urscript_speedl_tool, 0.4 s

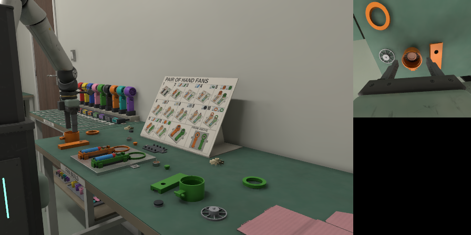R -444 243 1141, 0 100 0, 61 0 -79, 76. Base. Camera 304, 0 18 98, 100 1 0

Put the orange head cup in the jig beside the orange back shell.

speedl(in_tool([0.000, 0.001, 0.049, 0.00, 0.00, 0.01]), a=5)
rq_move(79)
set_base([0.000, 0.000, 0.000])
